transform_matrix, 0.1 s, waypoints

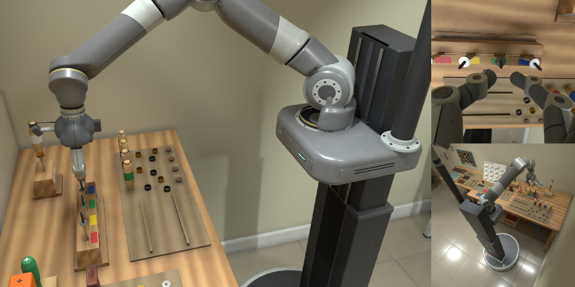R 702 -163 1057, 6 -6 -100, -3 -100 6, 19, tips 0 -22 176, 30 123 159, 0 20 178, -30 125 157. Base. Camera 630 819 1721, -26 -80 -54, -95 30 1
matrix: 0.997 -0.033 0.064 0.702 -0.029 -0.998 -0.063 -0.163 0.066 0.061 -0.996 1.057; gripper: 0.019; thumb: 0.000 -0.022 0.176; index: 0.030 0.123 0.159; middle: 0.000 0.020 0.178; ring: -0.030 0.125 0.157
base: 0.000 0.000 0.000

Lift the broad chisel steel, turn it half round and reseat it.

matrix: 0.999 -0.031 0.017 0.704 -0.030 -0.997 -0.068 -0.162 0.019 0.068 -0.998 1.057; thumb: 0.000 -0.022 0.175; index: 0.030 0.125 0.157; middle: 0.000 0.021 0.177; ring: -0.030 0.124 0.158
base: 0.000 0.000 0.001
